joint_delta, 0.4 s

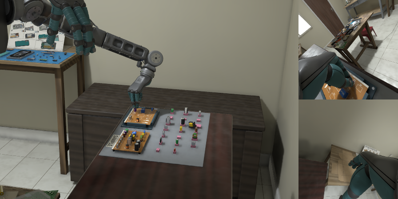R joints 97 24 -70 82 -118 93 -127, 633 -69 506, 0 0 -100, 100 0 0, 96, tips 15 -12 123, 21 106 124, 4 106 125, -13 107 122. L joints -33 61 25 56 100 -96 -140, 173 691 39, 0 1 -100, 1 100 1, 0, tips 14 -40 126, 17 -50 125, 6 -44 68, -10 -41 60. Torso joints 443. Base. Camera 1262 -611 682, -58 74 -34, 78 62 2

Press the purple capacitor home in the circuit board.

R501499500498501501499500t500500500 L479512508509517501507500t501492498i501503499m501500499r500499499 B500500500
